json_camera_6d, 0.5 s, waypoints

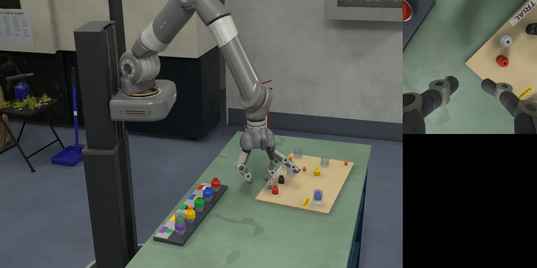R 189 140 1798, 7 92 38, 96 -17 23, 34, tips 0 -29 176, 30 122 159, 0 28 178, -30 125 157. Base. Camera 1718, -3 -93 -37
{"arm": {"position": [0.189, 0.140, 1.798], "rotation": [-0.274, -0.350, 0.896, 0.959, -0.165, 0.228], "gripper": 0.034, "thumb": [0.000, -0.029, 0.176], "index": [0.030, 0.122, 0.159], "middle": [0.000, 0.028, 0.178], "ring": [-0.030, 0.125, 0.157]}, "base": [0.000, 0.000, 0.000]}

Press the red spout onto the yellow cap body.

{"arm": {"position": [0.252, 0.129, 1.835], "rotation": [-0.271, -0.349, 0.897, 0.960, -0.164, 0.227], "gripper": 0.034, "thumb": [0.000, -0.030, 0.176], "index": [0.030, 0.125, 0.156], "middle": [0.000, 0.028, 0.178], "ring": [-0.030, 0.124, 0.157]}, "base": [0.000, 0.000, 0.000]}
